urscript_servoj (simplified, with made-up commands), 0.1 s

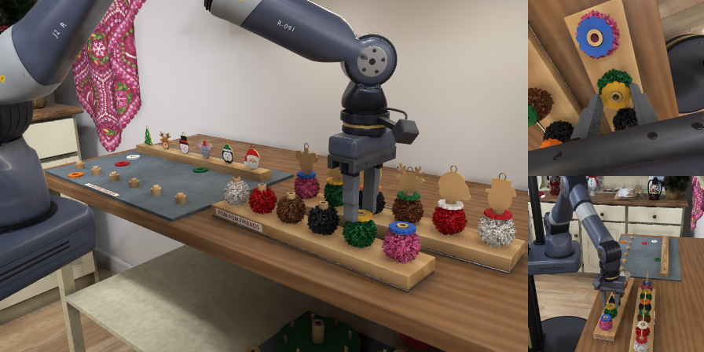R joints 66 55 62 1 64 -137, 288 -517 86, 0 1 -100, -94 34 0, 38. Torso joints 518. Base. Camera -386 -686 348, 86 42 -29, 43 -90 -3
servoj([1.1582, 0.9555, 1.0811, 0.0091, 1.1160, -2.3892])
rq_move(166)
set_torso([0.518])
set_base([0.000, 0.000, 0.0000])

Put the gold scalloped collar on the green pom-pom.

servoj([1.1575, 0.9554, 1.0801, 0.0092, 1.1174, -2.3886])
rq_move(141)
set_base([0.000, 0.000, -0.0001])
